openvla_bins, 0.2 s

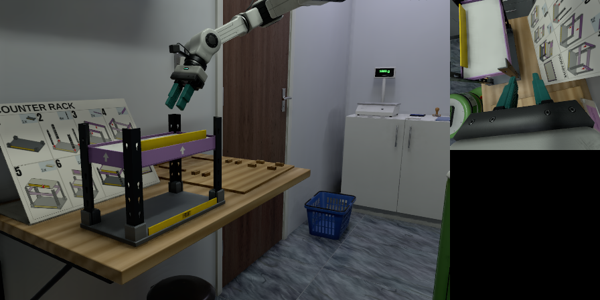R -144 -134 1057, -38 88 -29, -81 -17 56, 32. Base. Camera 318, 0 -98 -18

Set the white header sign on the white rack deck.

120 131 171 132 127 128 88 128 128 128
